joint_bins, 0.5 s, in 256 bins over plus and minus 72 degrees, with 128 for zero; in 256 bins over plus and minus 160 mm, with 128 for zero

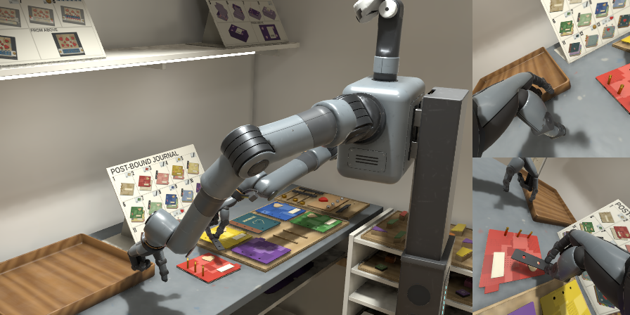R joints 39 29 -74 96 13 -51 54, 517 65 82, 4 3 -100, 83 56 5, 0, tips 17 38 123, 24 56 124, 6 45 63, -14 42 57. L joints 53 75 -103 87 25 5 82, 562 339 63, -6 -25 -97, -98 21 1, 48, tips 17 -2 123, 27 -90 125, 6 -44 75, -13 -40 67. Torso joints 778. Base. Camera -268 1542 806, 42 -87 -27, -90 -44 3

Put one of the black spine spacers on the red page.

150 109 117 102 163 149 94 0 128 128 128 128 128 128 128 128 128 128 128 128 128 128 128 128 128 128 128 129 128 128 128 128 128 128 128 128 128 128 128 128 128 128 128 128
